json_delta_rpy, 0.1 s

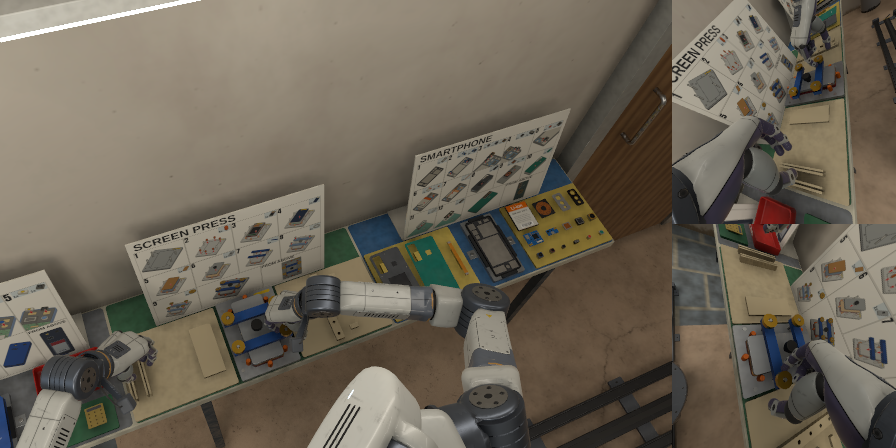R 456 -54 68, -15 -15 -98, 69 69 -21, 29, tips 15 17 125, 17 78 126, 7 44 74, -9 40 66, -21 39 59. L 478 266 119, 0 0 -100, -57 82 0, 26, tips 15 -26 124, 24 -68 125, 7 -67 125, -10 -41 66, -21 -39 59. Base. Camera -12 158 1404, 44 -27 -86, -40 -91 8

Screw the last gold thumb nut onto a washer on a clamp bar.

{"right": {"position": {"x": 2.6, "y": -0.2, "z": -0.3}, "grip": 0.31, "index": {"index_x": -1.6, "index_y": -0.4, "index_z": 0.5}}}
